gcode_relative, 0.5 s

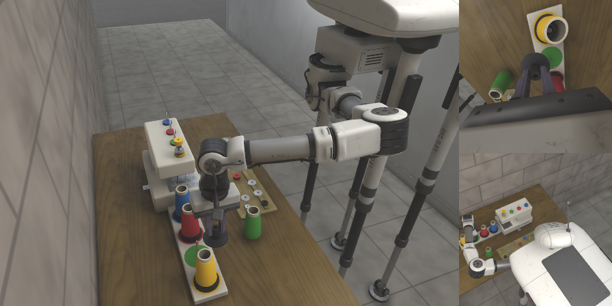R 682 244 132, 1 0 -100, 100 -1 1, 22. Base. Camera 846 795 775, -28 -76 -58, -94 34 0

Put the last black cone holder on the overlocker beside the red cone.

G91 G1 X41.3 Y-18.1 Z-9.5 A0.0 B0.0 C0.0 S0.0
